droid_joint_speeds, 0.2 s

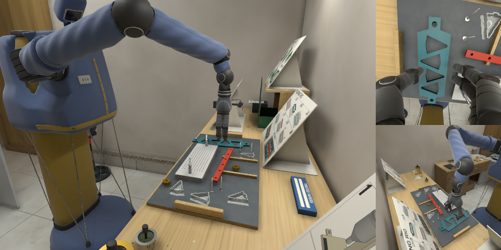R joints 107 10 -114 83 -71 18 -112, 839 56 75, 0 0 -100, 8 -100 0, 66, tips 0 -45 177, 15 43 178, -15 43 178. Torso joints 600. Base. Camera 994 -902 428, -31 90 -31, 95 32 -2

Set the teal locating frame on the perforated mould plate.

[0.10, -0.09, -0.15, 0.10, 0.19, 0.09, 0.20, 0.47, 0.000, 0.000, 0.000, 0.000, 0.000, 0.000, 0.000, 0.000, 0.000, -0.001, 0.000, 0.000, 0.00]
